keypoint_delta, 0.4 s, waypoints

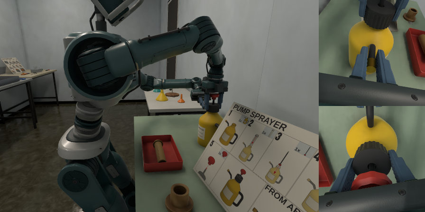R 256 256 859, 1 100 0, 96 -1 29, 57. L 247 283 950, 10 42 -90, -99 1 -11, 16. Base. Camera 448, 0 29 96, 100 -1 0

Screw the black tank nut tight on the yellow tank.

R500500500485500494515500506 L500500500483500498517500502 B500500500
